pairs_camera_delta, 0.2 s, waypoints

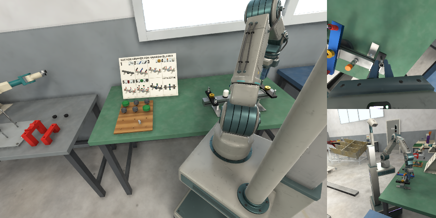R 615 -199 935, 10 77 63, 81 -43 40, 14. Base. Camera 1451, -9 -77 -63

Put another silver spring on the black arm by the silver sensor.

position x=+0 y=+5 z=+3 grip=-14 | base forward=+0 left=+0 turn_left=+0.0
